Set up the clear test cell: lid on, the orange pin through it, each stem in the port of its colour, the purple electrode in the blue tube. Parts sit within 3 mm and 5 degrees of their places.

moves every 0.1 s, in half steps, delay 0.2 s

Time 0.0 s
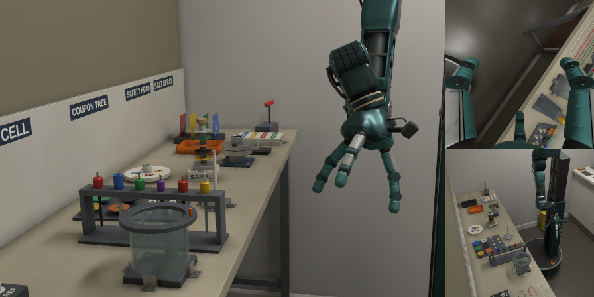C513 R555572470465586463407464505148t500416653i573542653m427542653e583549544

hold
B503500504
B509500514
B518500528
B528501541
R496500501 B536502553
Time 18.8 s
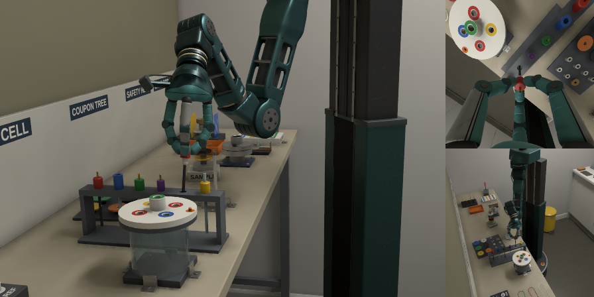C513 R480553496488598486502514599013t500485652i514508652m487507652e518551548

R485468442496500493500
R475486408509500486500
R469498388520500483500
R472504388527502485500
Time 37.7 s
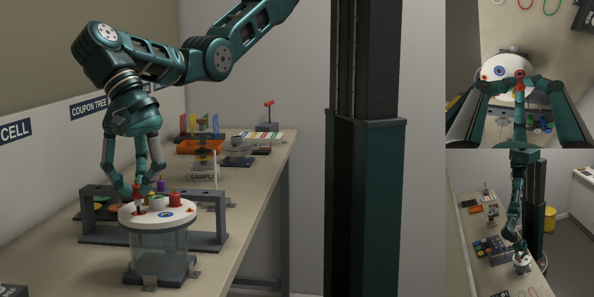C513 R462563455500600500414500552013t500486651i514508651m487508651e491514513

R501522501500488500500
R501520501
R500522503
R499524501
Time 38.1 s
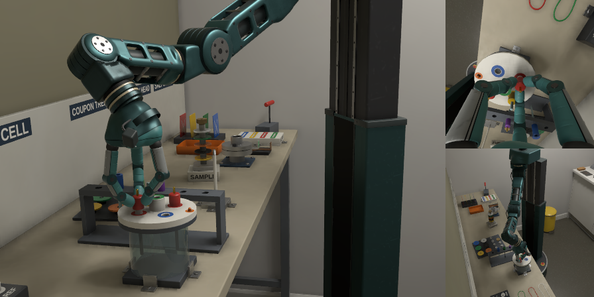C513 R462567455500600499408500540013t500486651i514508651m487508651e490510511

R499520501
hold
Rt500521488m526485481
Ri473484481
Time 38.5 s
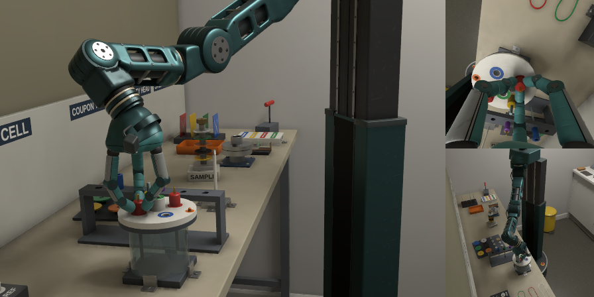C513 R462569455500600499408500539013t500486651i514508651m487508651e489509511

Rt500516491i479488486m520488487
R500508500t500505498i492496497m507496497
R500502500t500499500i501500500m500500501
Rt500499500m499500500
Rt500499500i501501500m499501500
Rt500498499i501501499m499501499
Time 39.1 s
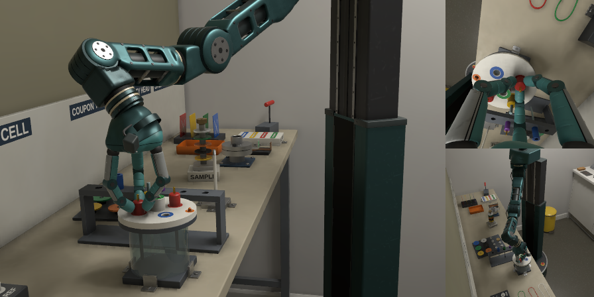C513 R462569455500600499408500539016t500484652i515509652m486508652e489510511

R500500503500500500500t500497499i503502499m498501499
Ri502501500m497501500
Rm498501500
R500496500t500496501i503502501m496502501
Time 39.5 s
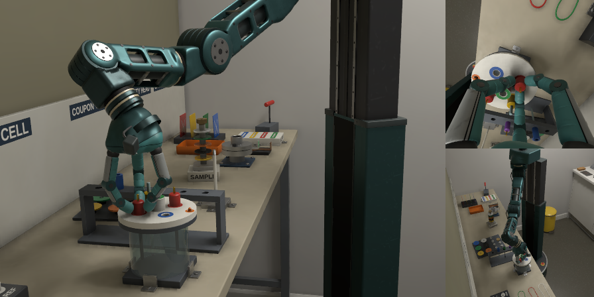C513 R462570455500600500408500539021t500482651i517510651m484509651e490510512

R501486499t500489502i508505501m491505501
R499472499t500485502i512507501m488507501
R494456497500508500500
R487450498499518499500t500494500
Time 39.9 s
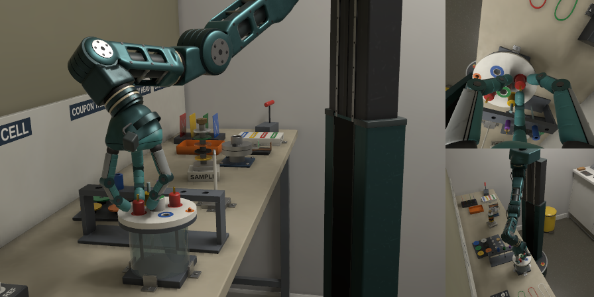C513 R462568455500600500408500540036t500474652i523513652m477513652e490510512

R480462511499534499500
R471480528497550500500m499501500
R468494553494558503500
R469500572491562503500
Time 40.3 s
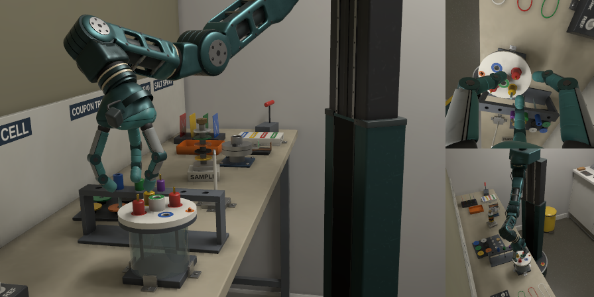C513 R458559456500600499417501555053t500465653i530517653m470517653e489511513

R472504586493564501500
R473504593496564501500
R473506596499562499500
R472506594501562496500
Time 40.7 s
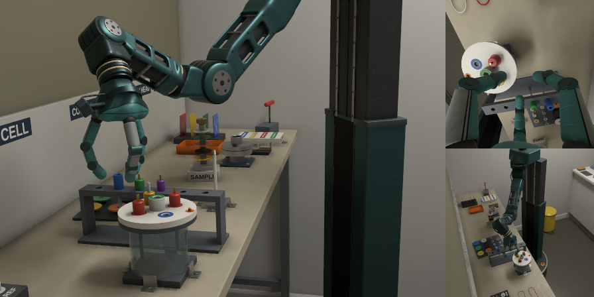C513 R452559471497600494450503586053t500465653i530517653m470518653e491527526

R472506591506560494500
R475506586506556494500
R481506569506544494500
R488504548504530496500
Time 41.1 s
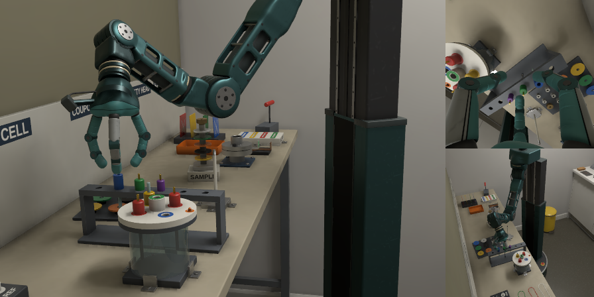C513 R446560491498600497492503600053t500465653i530517653m470518653e494537539

R493502527504518499500
R497500511503508500500
hold
hold
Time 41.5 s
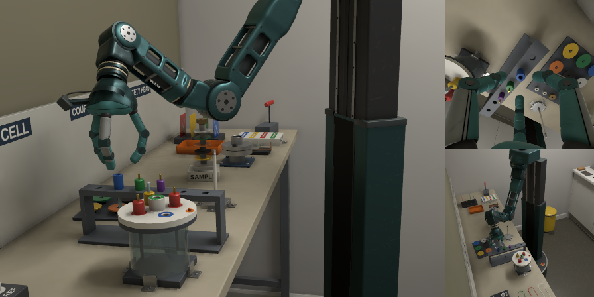C513 R444561501500600500513500599053t500465653i530517653m470518653e495539544

hold
R499514501t500506500i495497500m505497500
R499530501t500511500i490494500m510494500
R500538503t500512500i489494500m511494500
R501538501t500512500i489494500m511494500
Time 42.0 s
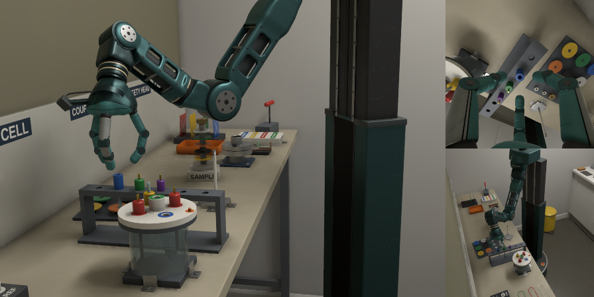C513 R444562501500600500513500599051t500466653i529517653m470517653e495539544

R500526500t500512500i489494500m511494500
R500514500t500506497i492495496m508495496
Rt500502499i498499499m502499499
R500502500t500505498i494496497m506496497
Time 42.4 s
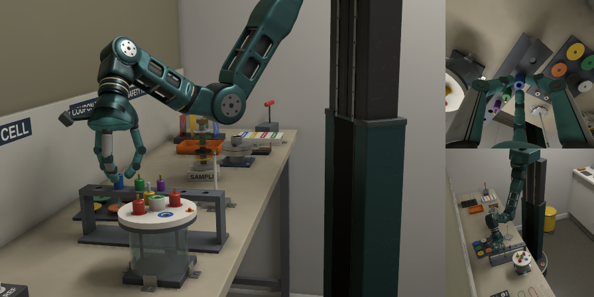C513 R444569501500600500513500599020t500482653i516509653m484510653e498542546

Rt500513495i484491492m516491492
Rt500521489i475485483m526485483
R500498500t500523487i471483479m528484480
R500486500500504500500t500521488i472484480m526485481
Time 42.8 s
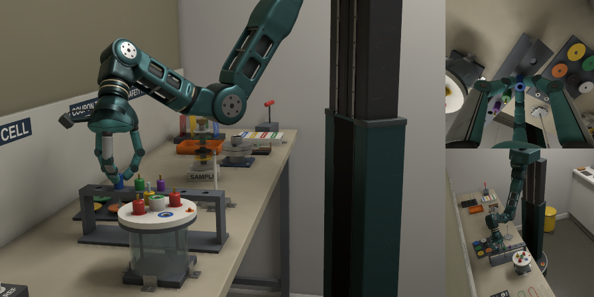C513 R444570501500600500513500599015t500485652i514508652m486508652e498542546

R500468500500508500500t500519489i474485482m525486483
R500444500500522500500i475485483m524486484
R500422500500532500500t500518490m523487485
R500410500500532500500i476486484
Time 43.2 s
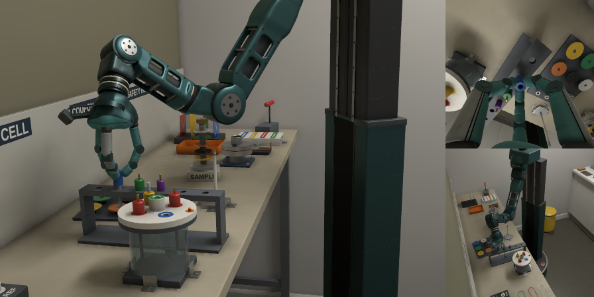C513 R444567501500600500516500599012t500486651i514508652m488507651e497541545

R501408499500526500500
R504416487494512503500t500517491m522488486
R509428472487496507500i477486485
R528446442483480511500m522488486
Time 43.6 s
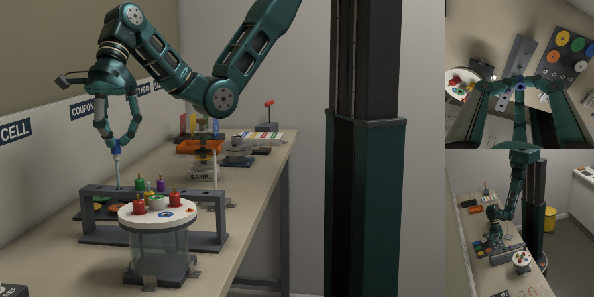C513 R444549501500600500536500593012t500486651i514508652m487507652e492536541

R547462416481466512500
R561474396486456511500
R565484389491452508500
R567494385499448504500
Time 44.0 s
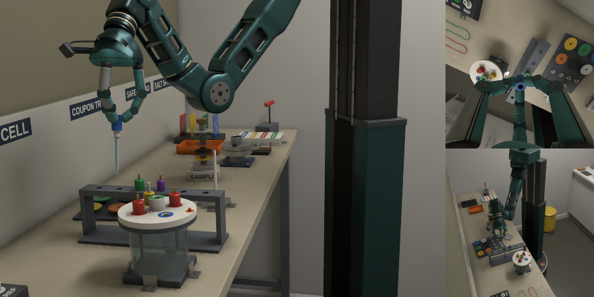C513 R449537490494599488524513596013t500486651i514508652m487507652e492533536

R563502386506446500500t500516491m521489486
R555516396514448497500
R547530413518454496500
R531534442520466497500m522489487
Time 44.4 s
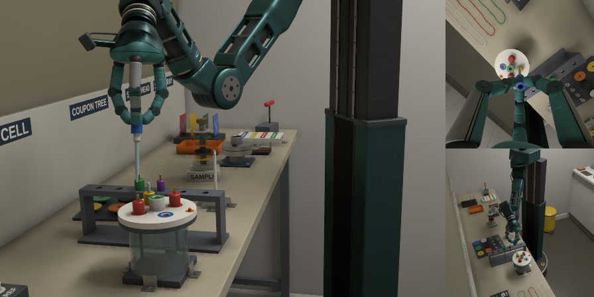C513 R463535466495599485487515598013t500486651i514508652m487507652e495529524

R516528473516478499500
R507518493510488499500
R503508500i477486485m522489486
Ri477486485m522489486
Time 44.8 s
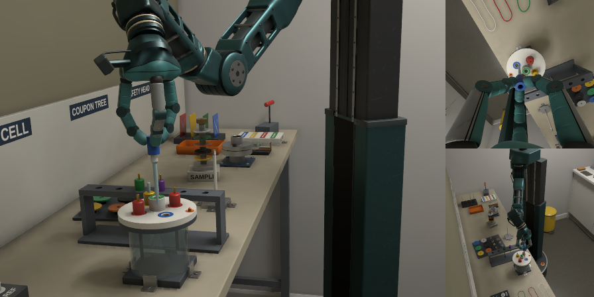C513 R470541453500600498462502593013t500486651i514508652m487507652e497521514

R500500500500500500500i477486485m522489486
Ri478486486m521489487
Rm521489487
Ri477486485m521489487
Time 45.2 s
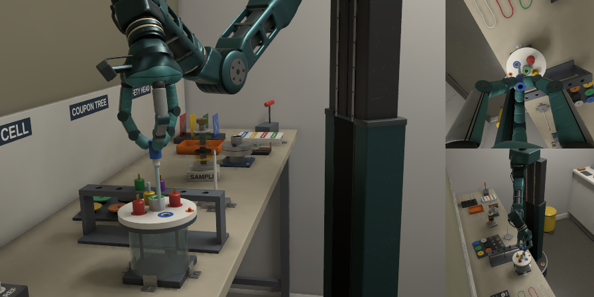C513 R471542453500600500460500592013t500486651i514508652m487507652e498520513

R499500501i477486485m521490487
Ri478486486m521490487
Rt501516492m521490487
R503502500m521490487
